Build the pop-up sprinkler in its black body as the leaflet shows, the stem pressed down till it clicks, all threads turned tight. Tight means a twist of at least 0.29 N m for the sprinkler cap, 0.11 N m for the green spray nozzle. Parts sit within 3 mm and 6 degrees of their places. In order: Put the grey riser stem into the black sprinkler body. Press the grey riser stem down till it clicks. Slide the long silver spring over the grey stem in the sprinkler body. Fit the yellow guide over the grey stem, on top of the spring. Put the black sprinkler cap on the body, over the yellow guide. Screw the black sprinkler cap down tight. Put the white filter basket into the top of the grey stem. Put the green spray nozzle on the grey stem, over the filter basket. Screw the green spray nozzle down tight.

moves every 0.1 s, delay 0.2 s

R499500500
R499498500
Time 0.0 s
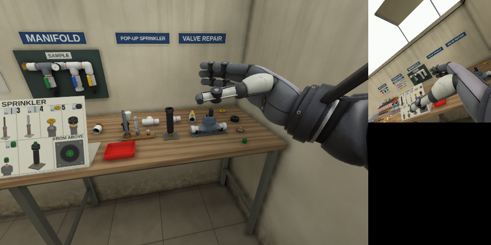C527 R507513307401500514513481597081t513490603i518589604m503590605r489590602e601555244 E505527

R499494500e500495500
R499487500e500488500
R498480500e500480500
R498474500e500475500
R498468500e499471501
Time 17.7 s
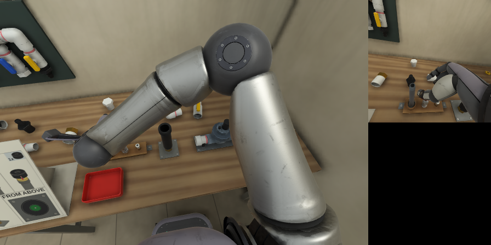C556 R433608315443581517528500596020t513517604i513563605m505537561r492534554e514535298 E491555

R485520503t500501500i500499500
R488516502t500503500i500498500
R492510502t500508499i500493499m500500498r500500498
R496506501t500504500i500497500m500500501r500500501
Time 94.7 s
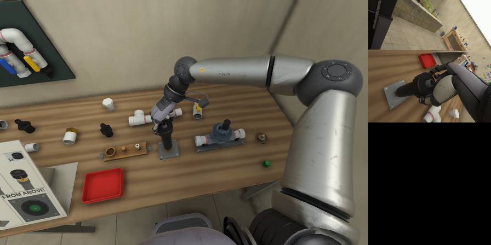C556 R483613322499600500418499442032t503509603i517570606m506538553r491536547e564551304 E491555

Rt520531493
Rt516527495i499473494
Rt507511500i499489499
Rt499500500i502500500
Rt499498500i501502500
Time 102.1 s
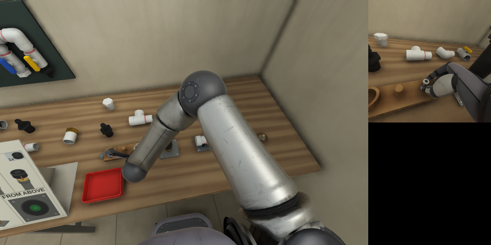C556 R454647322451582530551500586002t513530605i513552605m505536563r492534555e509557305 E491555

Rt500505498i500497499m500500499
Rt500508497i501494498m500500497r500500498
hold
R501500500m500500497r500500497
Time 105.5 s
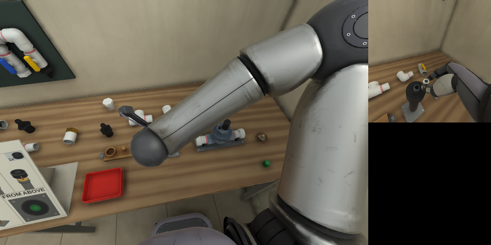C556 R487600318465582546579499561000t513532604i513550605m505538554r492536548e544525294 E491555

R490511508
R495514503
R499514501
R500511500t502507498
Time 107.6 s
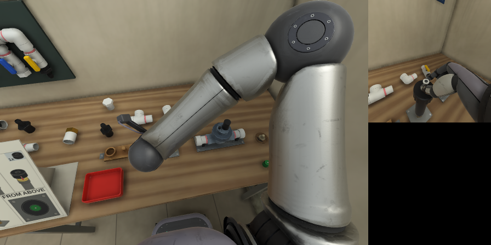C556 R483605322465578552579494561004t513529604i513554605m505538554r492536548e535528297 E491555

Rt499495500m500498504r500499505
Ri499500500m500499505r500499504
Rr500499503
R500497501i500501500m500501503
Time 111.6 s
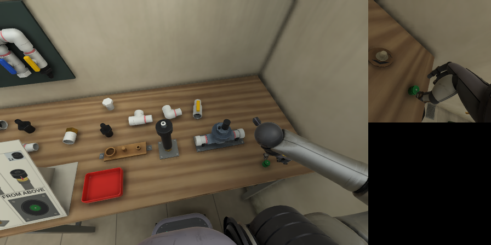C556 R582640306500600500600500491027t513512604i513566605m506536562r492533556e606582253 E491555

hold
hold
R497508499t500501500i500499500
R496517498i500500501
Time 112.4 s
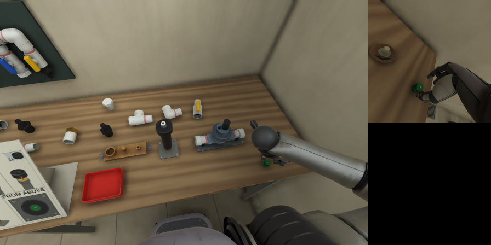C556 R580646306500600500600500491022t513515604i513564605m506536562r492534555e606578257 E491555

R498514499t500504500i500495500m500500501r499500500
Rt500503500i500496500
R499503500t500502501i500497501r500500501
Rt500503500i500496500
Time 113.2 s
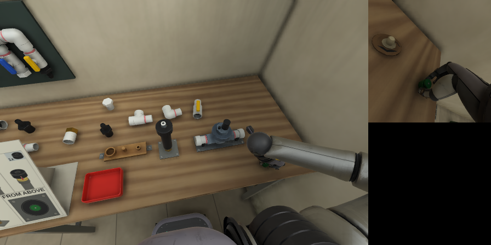C556 R580652306500600500600500491011t513522605i513555606m506536563r492534555e605575262 E491555

Rt501511497i502489496m500500497
Rt501512497r500500497
Rt501512497m500500497
Rm500500497r500500498
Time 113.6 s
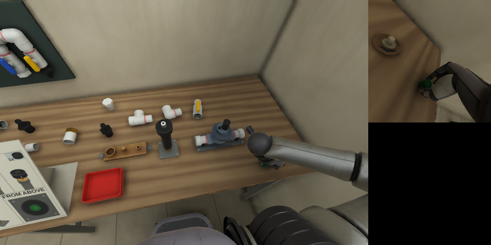C556 R580652306500600500600500491010t513522604i513554605m506536560r492534553e605574262 E491555

R499497500t500506499i500495499r500500498
R499487500t500505499i500496499m500500497r500500498
R498475502500498500500r500501498
R494464510500489500500m500501499
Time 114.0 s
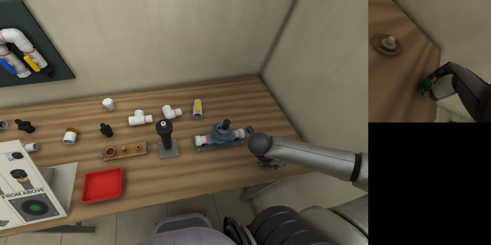C556 R580651305500600500600500491010t513522604i513554605m506536557r492534551e605575261 E491555

R488457520500478500500
R479454529500468500500
R472453534500463499500
R465455535500461499500
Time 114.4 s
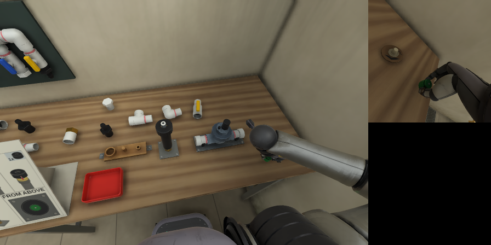C556 R577639311499600500600501509011t513522604i513554605m506537556r492535549e606578257 E491555

R460458535500461499500
R456461533500461500500
R453463531500460500500
R450466529500460500500i501494499
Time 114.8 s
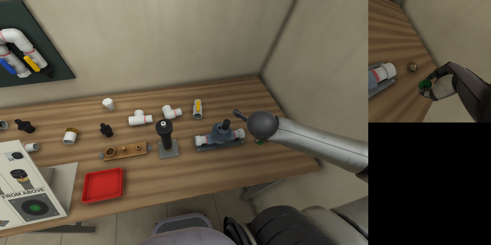C556 R566626322500600500587500550011t513522604i513555605m506537556r492535549e604570264 E491555

R447468528501460500500
R445470526501461500500t501507498i501493498
R443471524500461500500t501508498i501492497m500500499r500500499
R442473522500460500500t501509498i501491497m500500498r500501498
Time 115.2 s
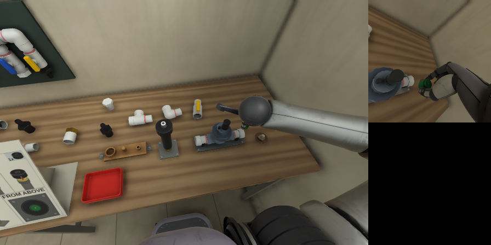C556 R550615331500600500558500582011t513523604i513554606m506537556r492535549e600559272 E491555

R440474520500460500500t501510497i501490497
R439477517500460501500t501512497i502489497m500500498e479479520
R438478514500461501500
R436480510500461501500m500501499r500500499
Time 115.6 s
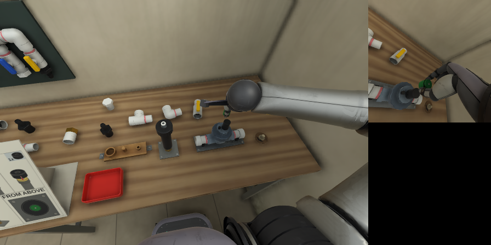C556 R532607338501600500518500598010t513523604i513554605m506537554r492536548e593549279 E491555

R435482506500461501500i501489497
R434484500501460501500
R435487494501460501500
R437491484500460500500
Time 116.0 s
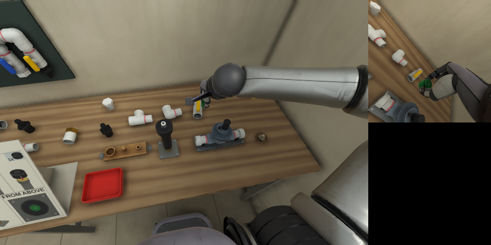C556 R512601340501600500475500597010t513523604i513554605m506538553r492536547e585543285 E491555

R441495475500461500500
R450500467500465500500
R461503465500470501500
R476504472500480501500
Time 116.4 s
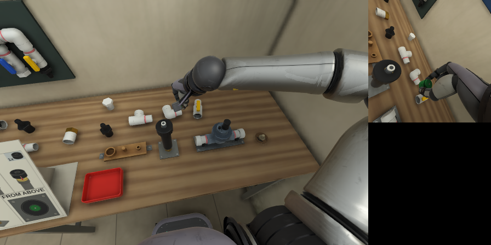C556 R493599334501600500437500578010t513523604i513554605m506538553r492536547e577540291 E491555

Rt500507499i501492498
Rt500504499i500495499m500499501r500500501
Rm500499502r500500502
Ri501495499r500499502
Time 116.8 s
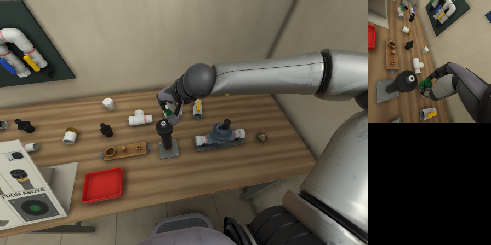C556 R487600328500600500425500566011t513523604i513554605m506538553r492536547e575540292 E491555

Rm500500502r500499502
hold
hold
R499499499
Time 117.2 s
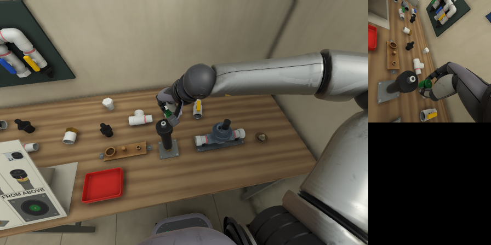C556 R487601328500600500424500565011t513523604i513554606m506537555r492535549e576540292 E491555

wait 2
R492501491e496500503
R486503485
R484506483
R487508486
R492510491
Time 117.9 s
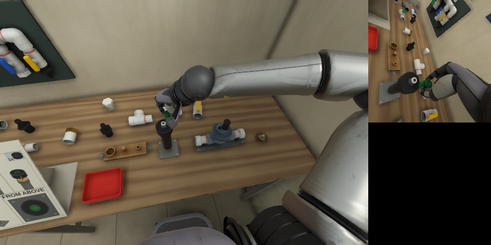C556 R485601325500600500424500566011t513523604i513554606m506537555r492535549e573540293 E491555

R496511495
hold
R498505499
hold
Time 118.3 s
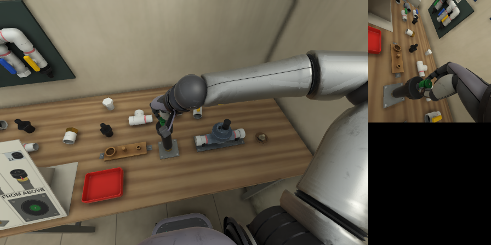C556 R483604322500600500425500566011t513523604i513554606m506537555r492535549e572540294 E491555

hold
R499500499
hold
R499500499500502500500
R499500499500511500500
R499500500500524500500
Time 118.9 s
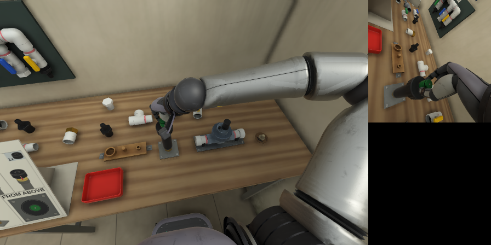C556 R483605322500600500425500566010t513523604i513554606m506537555r492535549e572540295 E491555

R499500500500542499500
R499500501500557500500t502505499i500494498e457478507
R499500501501567500500t502506499i500493498
R499500501501572501500t502507499i501491498m500500499r500501499
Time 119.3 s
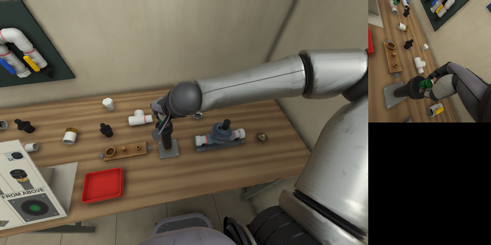C556 R483605322500600499446501584010t512523604i513555606m506537555r492535549e564535296 E491555

R500500501501573500500t502508498i502490497
R500500500501574500500t502509498i502490497m500500498r500501498
R500500500501574500500t501511497i501489497
R500500499501574500500
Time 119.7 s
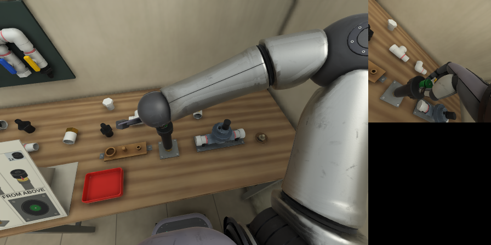C556 R483605323500600499520501598010t513523604i513553605m506537555r492536549e545530298 E491555

R501500499501574499500
R501500499501573499500m500501499
R501500498500573499500e468513504
R501500498500573500500e475511502
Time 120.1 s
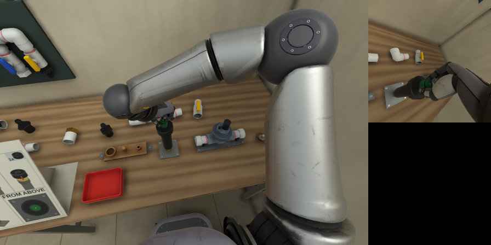C556 R483605323500600500585500553010t513523604i513553605m506537553r492536547e530532300 E491555

R501500498500573500500
R501500497500573500500
R500500497500573500500
R500500497500573500500
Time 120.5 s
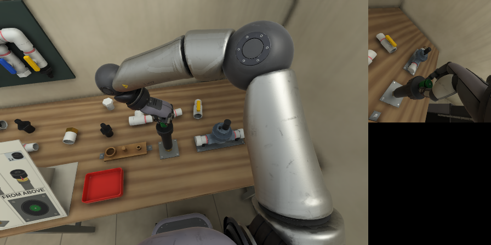C556 R484605323500600500597500476010t513523604i513553605m506538552r492536547e523536301 E491555

R500500497500574500500e526511511
R499500497500574500500e541515514
R499500497500574501500e557523516
R499500497500574501500e567529514
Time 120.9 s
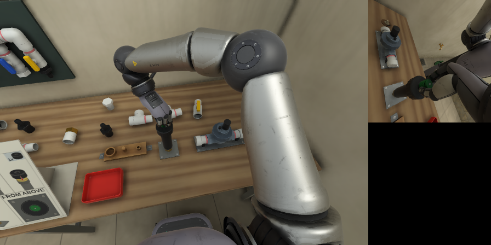C556 R484605322500600501551501414010t513523604i513553605m506538552r492536547e530539304 E491555

R499500498499574501500e573533508
R498499498499574501500e571524498
R498499498500574501500
R498499499500573501500
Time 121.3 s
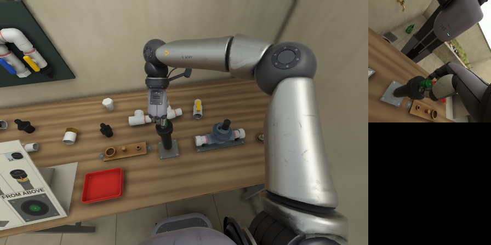C556 R484605322500600501473501404010t513523604i513553605m506538552r492536547e550548307 E491555

R498499499500565501500
R498499499500555502500t500508498i501492498
R498499499500539501500t500503499i500497499
R498499499500525501500t500499500i500501500
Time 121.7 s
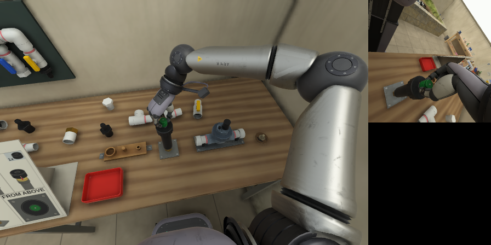C556 R483605322501600501414501449010t513523604i513553605m506538552r492536547e565545301 E491555

Rt501498500i500502500
Rt501497500i500503500
R499500500500502500500t501496500i500504500
Rt500495500i500507500m500499504r500499503
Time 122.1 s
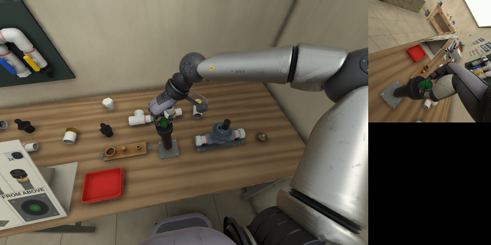C556 R483605322500600500403500475013t512521604i513555605m506538552r492536547e568541298 E491555

R499500499t500497500m500498506r500499504
Rm499499507r500499504
Rm499500505r500499504
Rm500500504r500499504
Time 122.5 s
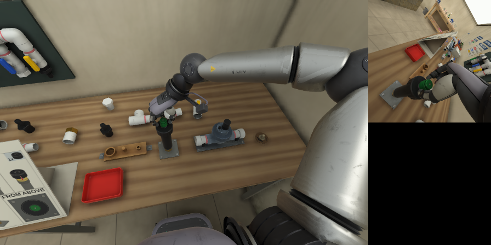C556 R483605322500600500403500476020t513517604i513562605m506536557r492535550e568541298 E491555

R499499499500488500500
R500500499500466500500
R500500500500446500500m500500501r500500501
R500500500500433500500
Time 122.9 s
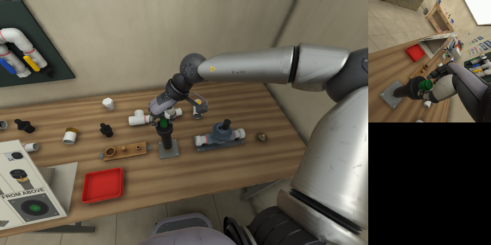C556 R483605322500600500405500470021t513516604i513563605m506536562r492534555e567543299 E491555

R500499500500428500500
R500499499499426500500
R500499499499426500500
R500499499499426499500
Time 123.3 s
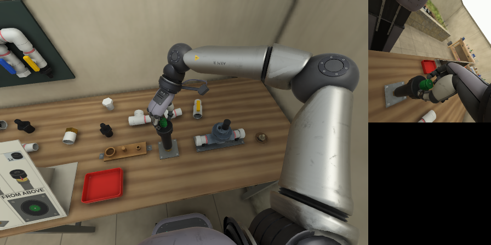C556 R484605322500600501446501416021t513516604i513563605m506536562r492534555e554550307 E491555

R500499500500426499500
R500499500500426499500
R499498500500426499500e458483493
R499498500500426499500e460465484
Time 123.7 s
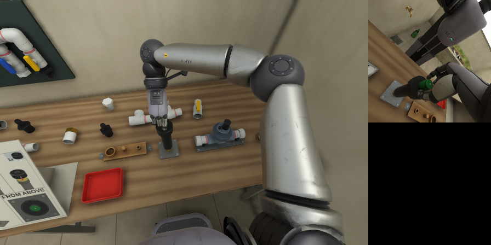C556 R484606322500600501524501403021t513516604i513563605m506536562r492534555e538552310 E491555

R499498500500425499500e463450474
R500499500500425498500e471448469
R500499500500426498500
R501499500500426498500
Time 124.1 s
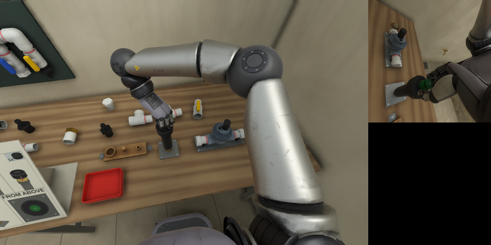C556 R484606323499600501587502451021t513516604i513563605m506536562r492534555e526540304 E491555

R500499500499426499500
R499499500499425499500e525479489
R498498499500425499500
R498499498500426499500
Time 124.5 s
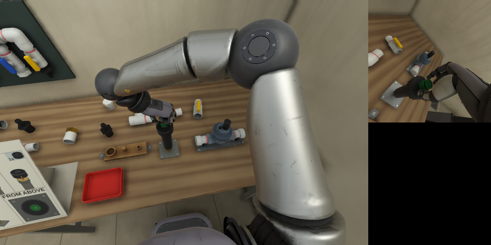C556 R484605323500600501596500529021t513516604i513563605m506536562r492534555e529531299 E491555

R498499498500426499500
R499499498500426499500
R499499498500426500500
R499499497500426500500
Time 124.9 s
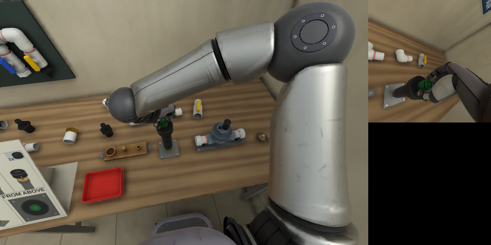C556 R483605323500600500545500589021t513516604i513563605m506536562r492534555e543528297 E491555

R499499497501426500500
R500499497501427500500
R499499498502436500500t500504500i500495500
R499499499502455501500
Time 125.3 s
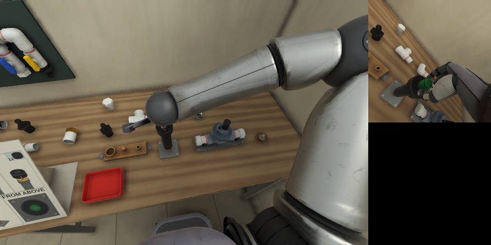C556 R483605323500600499466501594021t513516604i513563605m506536562r492534555e563533295 E491555

R498498500501473501500t500504500i500495500
Rt500503501i500494500
Rt500503501i500494500
Rt500504500i500494500
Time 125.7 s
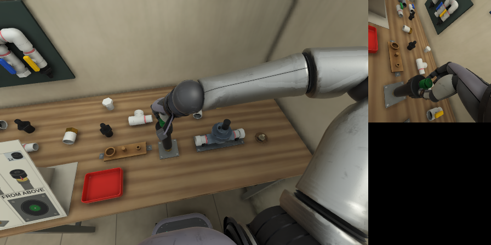C556 R483605322500600500426500567014t513520604i513558606m506536562r492534555e570537293 E491555

R500500499t500506500i500499500
Rt500505498i501494498
Rt500512497i502486496m500500498r500500498
Rt501518494i503479492m500500497
R499500499500501500500t502519493i504478491r500500497
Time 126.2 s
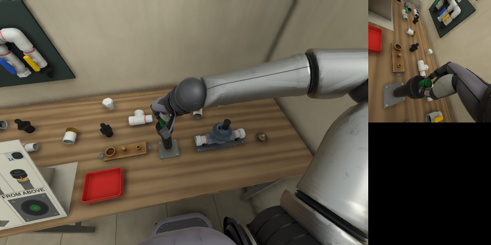C556 R483605323500600500424500565010t513524604i513555606m506536562r492534555e571537293 E491555

R500499499500510500500t502520493m500500497e496498501
R500499499500523500500i504479492m500500497r500500498
R500499499500541500500r500500498
R499499498500556500500m500500497r500500498
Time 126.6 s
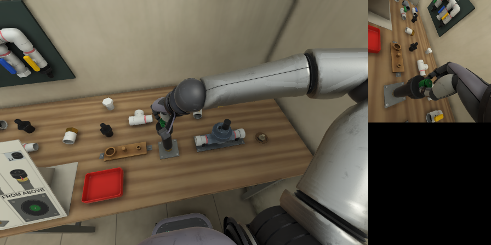C556 R483605322500600500430500572008t513524604i517553606m506537558r492534552e570537293 E491555

R498499499501566500500e444477507
R498499499501571500500t507518494i496479491m500500497r500500498
R499499500502573500500t510518494
R499499499501574500500
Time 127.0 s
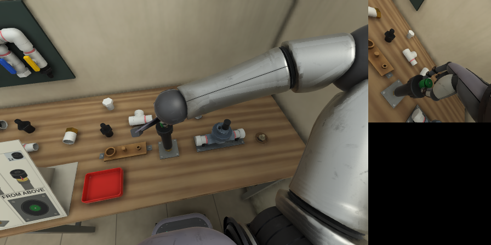C556 R483606323500600499488501599006t508525604i520552605m506537555r492534550e555530296 E491555

R500499499501574500500t510520493m500501499r500501498
R499499498501574500500
R499499498501573499500
R499499498500573499500
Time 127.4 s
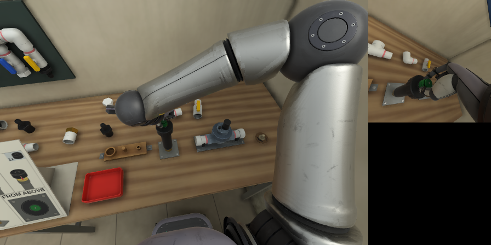C556 R483605323499600500563501577008t514524604i518552605m506537553r492535548e536528297 E491555

R499500499500573500500m500500499r500501499
R499500499500574500500
R499499499500574500500
R499499499500573500500
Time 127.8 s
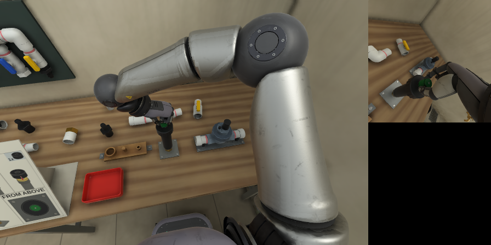C556 R484606323500600500600500508009t515524604i518553606m506537553r492536547e525533299 E491555

R499499500500573500500
R499499500500573500500
R499500500500574500500t505521492
R499500500500574500500e539516514
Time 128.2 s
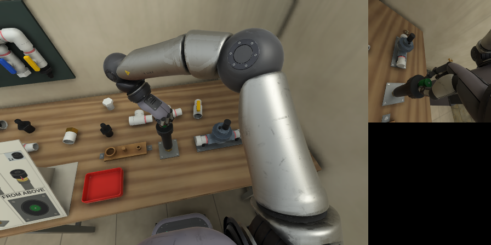C556 R483606322500600500575500434009t516524605i518553606m506537552r492536546e524538303 E491555

R500500500500574500500e555523516
R500500500500574501500e568531515
R501499500500574501500e572530508
R501499499500574501500e572524499
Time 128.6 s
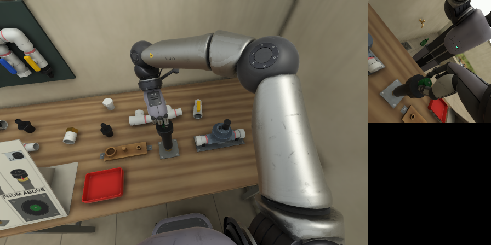C556 R483606323500600501505501400009t517524604i518553606m506537552r492536546e538544307 E491555

R501499499499574501500t504520493
R501499499500573501500
R500499499500566501500
R500499498500556501500t504516495i499480492e536485478
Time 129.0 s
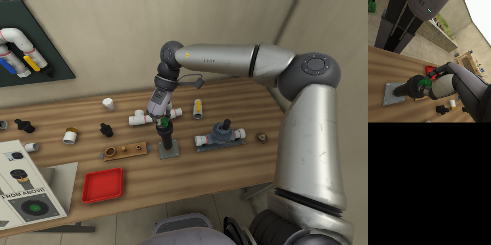C556 R483606323501600501431501427008t517524604i518553606m506537552r492536546e559548305 E491555

R500499498500540502500t502506498i499493498
R500499497500526501500t500499500i499501500
Rt501498500i499502500
R500499497501506500500t500497500i500503500
